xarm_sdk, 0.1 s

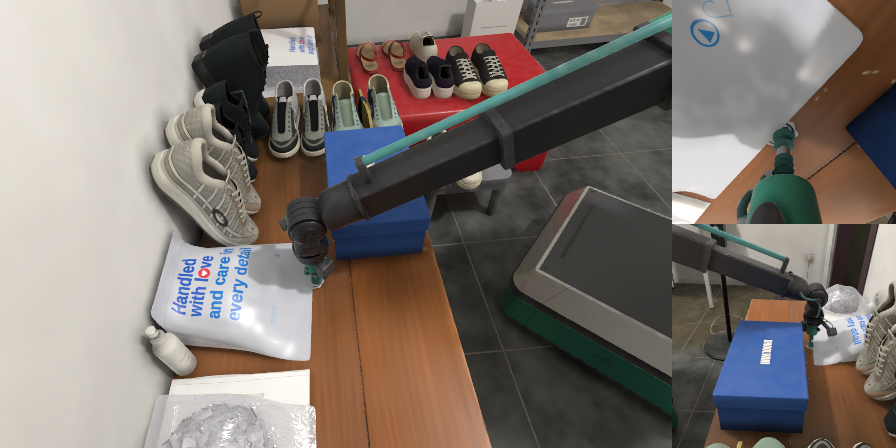R 581 653 423, 0 0 -100, 6 -100 0, 40. Camera 238 917 1101, 46 -46 -76, -75 -66 -6
arm.set_servo_cartesian([580.6, 652.7, 422.5, -179.8, -0.1, 3.6])
arm.set_gripper_position(850)

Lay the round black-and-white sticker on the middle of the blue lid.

arm.set_servo_cartesian([580.6, 652.7, 415.4, -179.8, -0.1, 3.6])
